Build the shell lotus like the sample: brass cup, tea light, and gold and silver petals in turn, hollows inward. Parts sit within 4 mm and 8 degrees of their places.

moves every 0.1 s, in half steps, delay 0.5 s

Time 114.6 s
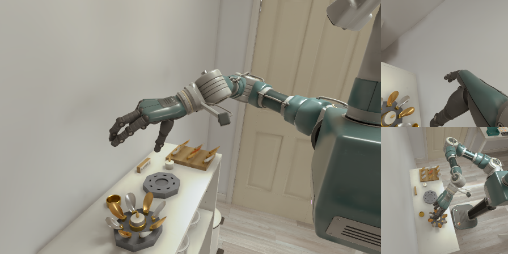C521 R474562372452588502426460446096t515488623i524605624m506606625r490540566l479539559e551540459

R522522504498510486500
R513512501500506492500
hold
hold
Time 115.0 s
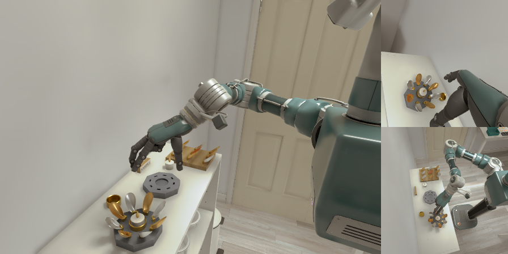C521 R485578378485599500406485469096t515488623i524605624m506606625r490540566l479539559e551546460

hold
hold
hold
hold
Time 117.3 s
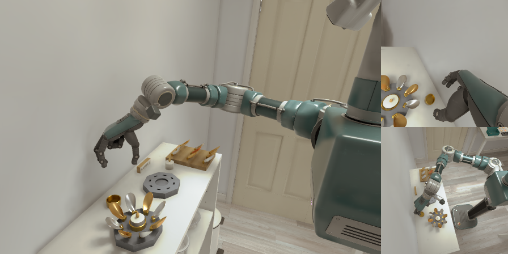C521 R452583391498600499403498477063t515508624i524585626m506586625r490540566l479539559e540549451

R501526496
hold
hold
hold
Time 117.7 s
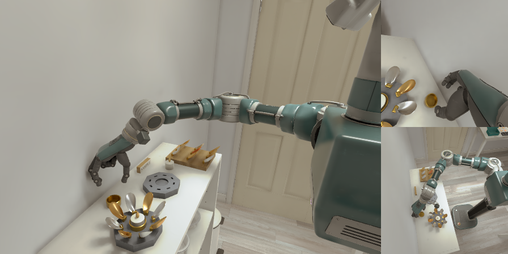C521 R448601393497600499403497476053t515514624i524582626m506583625r490540565l479539559e539558449

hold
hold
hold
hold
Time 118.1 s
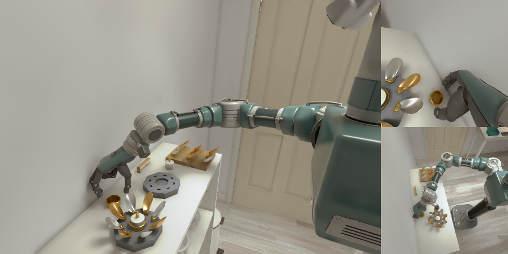C521 R448609392497600499403497476060t515509624i524584626m506584625r490540566l478539560e540562449

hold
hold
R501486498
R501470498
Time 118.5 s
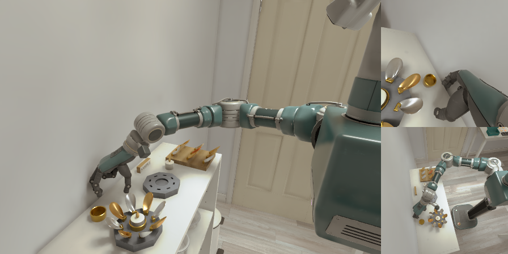C521 R448608392497600499403497476060t515509624i524584626m506584625r490540566l478539560e540562449

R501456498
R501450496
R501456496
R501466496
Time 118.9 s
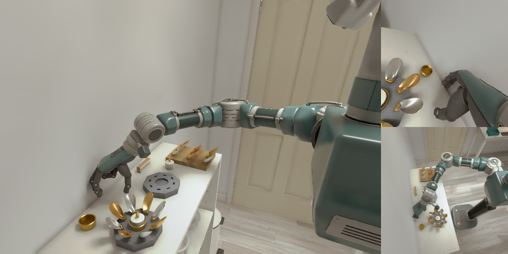C521 R448608392497600499403497476060t515509624i524584626m506584625r490540566l478539560e540561449

R501482498
hold
hold
R502496483504488501500
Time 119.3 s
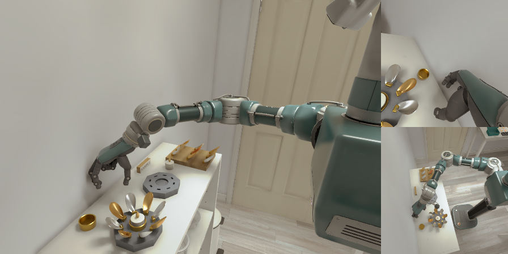C521 R448600393497600499403497476060t515509624i524584626m506584625r490540566l478539560e539558449

R501492466511474503500
R497492443517454508500e477490477
R491496428522436513500e471492469
R474500422523426516500e463500456
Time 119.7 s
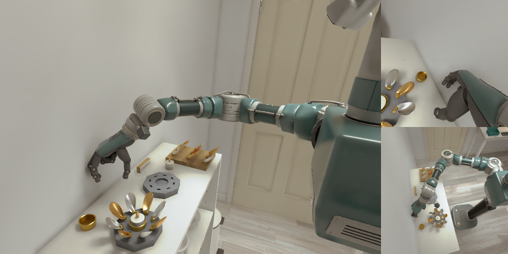C521 R448596393497600499403497476060t515509624i524584626m506584625r490540566l478539560e539556449

R461508428522424519500
R462534446517438518500
R474564466510458514500
R489566484504478507500
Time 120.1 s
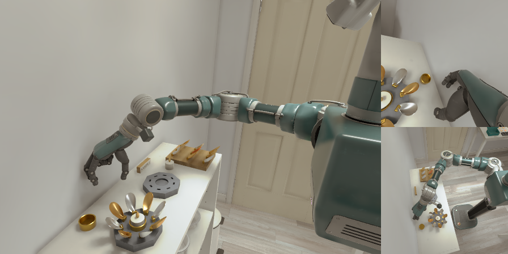C521 R447595387494600505410497457060t515509624i524584626m506584625r490540566l478539560e536554447

R498550494
R503526497
R503508497
hold
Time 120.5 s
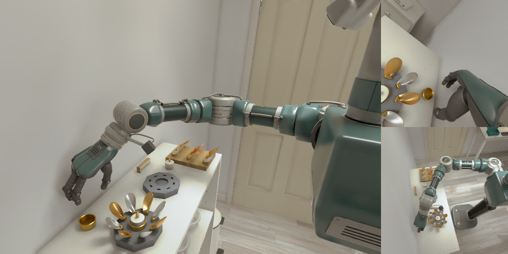C521 R440596373478597513440497420060t515509624i524584626m506584625r490540566l478539560e528556437

hold
R501514498
R501530498
R501534498
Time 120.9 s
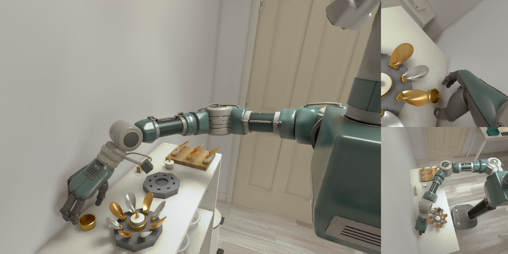C521 R437608370472595512452497413060t515509624i524584626m506584625r490540566l478539560e528563434

R501530496e498510494
R501518496
R501504498
hold
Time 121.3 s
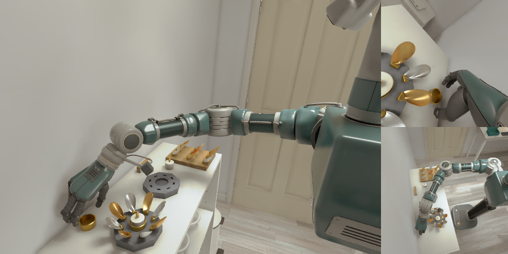C521 R437610371472595512451497413060t515509624i524584626m506584625r490540566l478539560e528564434

hold
R501500498t500503500i500498500m500497500
R501502498t500506500i500496500m500495500
Ri500496500m500495500
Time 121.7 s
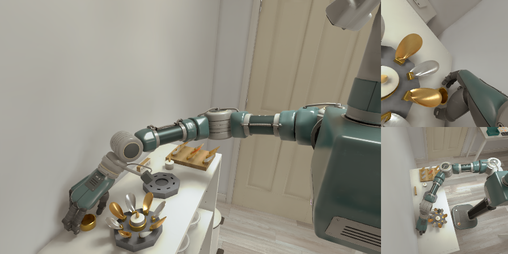C521 R437616370472595512451497413060t515509624i524584626m506584625r490540566l478539560e528566433

Rt500505500i500495500m500495500
Rt500504500i500495500m500495500
Rt500504500i500495500m500495500
Rt500504500i500495500m500495500
Rt500504500i500494500m500495500
Rt500504500i500494500m500495500
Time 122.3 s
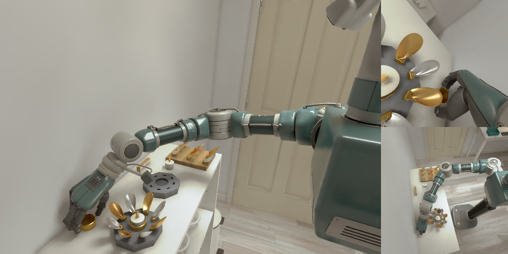C521 R437616371472595512451497413052t515514624i524581626m506580625r490540566l478539560e528567433

R501496498t500502500i500499500m500499500
R501482498t500508499i500497499m500497499r500500499l500500499
R501462496t501514497i499495498m500495498r500500497l501500497
R503436495t501516497i499493499m500494498
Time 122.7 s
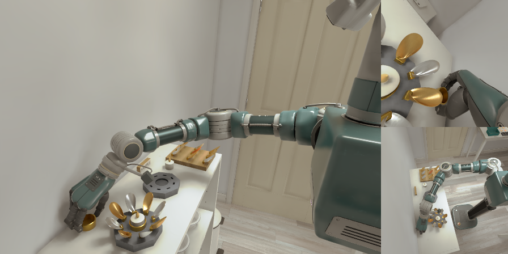C521 R437616371472595512451497413042t515518624i524575626m506575625r490540566l478539560e528567433

R504418499t501516497i499492499m500492498r500500497
R510408508501500502500i499491499r500500497l501500497
R524412518e514454529
R549434543503500503500r500500497
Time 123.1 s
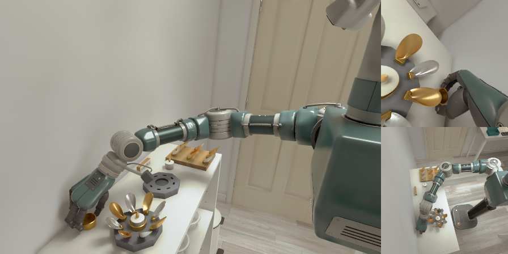C521 R437616371472595513451497413040t515518625i524573626m506573626r490540566l478539560e528566434

R570456568503500503500r500500497l500500498
R582472579503500503500
R582480581504498505500
R584494579504498505500r500501498l500501498e590500573
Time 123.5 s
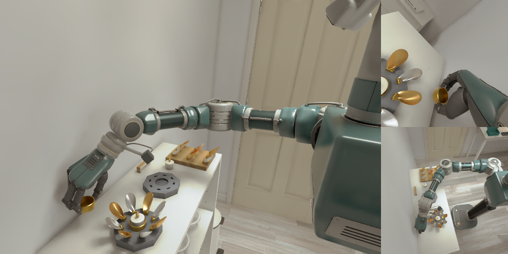C521 R438601371472595513451497413037t515520624i524573626m506572625r490540563l479539557e528559436

R584504579504500505500e600502568
R584514579503500503500e601508557
R581524577503498503500r499501499l500501499e604516548
R573534571503498503500e602518538
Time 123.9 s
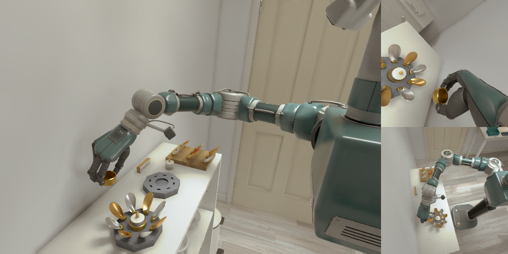C521 R451588385469594514451497413037t515520624i524572626m506572626r491540559l479539553e540553451

R562548560503500503500e588514528
R539558535r500502499l500501500e560522515
R516562512e526524503
R504558499
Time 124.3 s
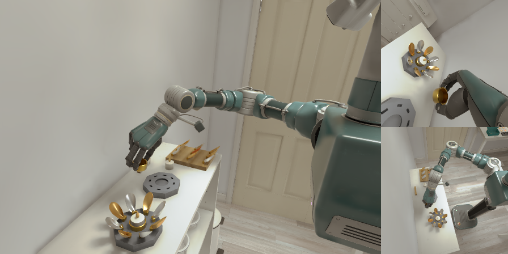C521 R467588401464592516452497412037t515520624i524572626m506572626r491541557l479540552e561554465

R501544496
R501522498
hold
hold
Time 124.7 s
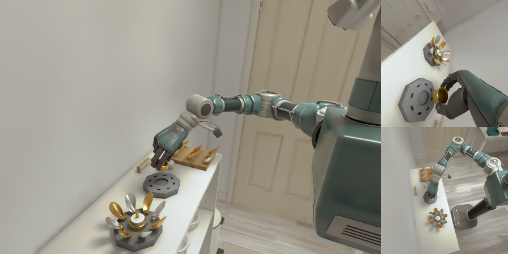C521 R481596416462591518453497412037t515520624i524572626m506572626r490541557l478541551e580558471

hold
R499506498
R498514499499500498500
R498514499
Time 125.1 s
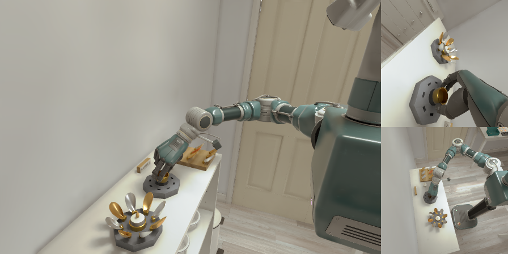C521 R482608416462591517453497412037t515520624i524572626m506572626r490543556l478542551e581562471

R499510498499500498500
R503504497499500498500
R505500495499500496500
R503500495495500491500
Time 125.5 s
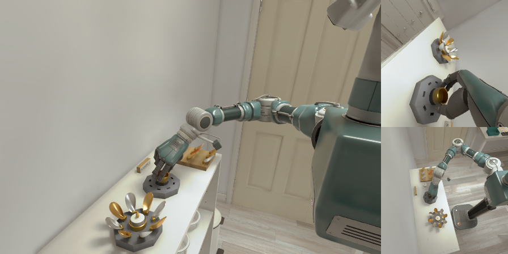C521 R482608417462591518453497412037t515520624i524572626m506572626r490543556l478542551e581562471

R498502499494500487500
R496504501494500487500
R498502499495498491500
R499500498
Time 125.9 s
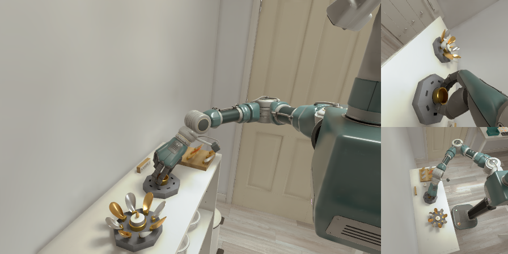C521 R482611417463592517453497412037t515520624i524572626m506572626r490543556l478542551e580563471

R501500498
hold
hold
hold
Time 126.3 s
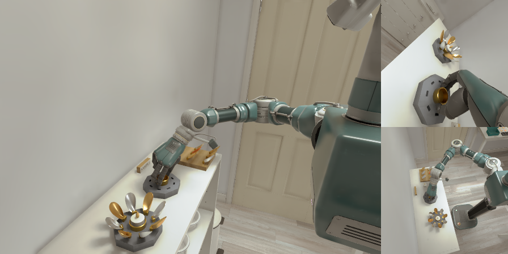C521 R482612417471595513452498412037t515520624i524572626m506572626r490543556l478542551e578563470

Rt501508499i500496499m500496499
Rt500501500i500500501m500499500
R501498498t500499500i500501500m500501500
Rt500499500i500502500m500502500
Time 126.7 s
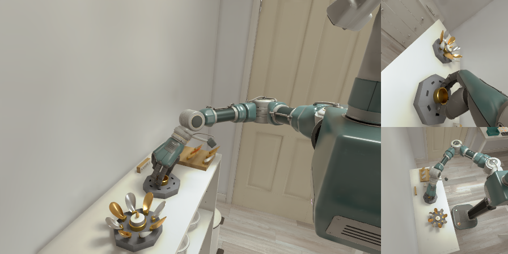C521 R482612417473595512453498412037t515520624i524572626m506572626r490543556l478542551e577563470

Rt500498500i500502500m500502500
R501494496t500497500i500503500m500503500
R501480496t500492500i500508500m500508500r500499504l501498502
R501460498500502500500t500494499i500507499l500499502
R502436506498510499500t500497499m500505499r500498507l501498506
